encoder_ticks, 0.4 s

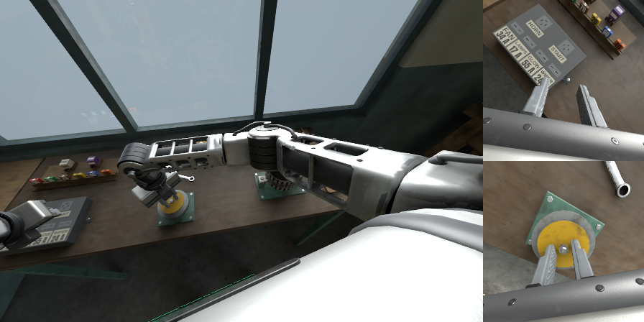R joints 62 -9 -87 66 -118 86 44, 399 114 855, 0 0 -100, 52 -85 0, 24. L joints 49 84 -76 124 -148 62 86, 410 405 926, 52 27 -81, 45 -89 0, 42. Torso joints 477. Base. Head -20 52. Camera 111 -26 1343, 58 -21 -79, -34 -94 0
2755,1950,1059,2802,701,3021,2549,24,2603,3005,1178,3454,362,2751,3024,42,477,0,0,2048,1820,2639

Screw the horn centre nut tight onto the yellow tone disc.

2793,1949,1006,2797,762,2985,1972,24,2602,3005,1178,3453,361,2750,3024,42,477,0,0,2048,1820,2638
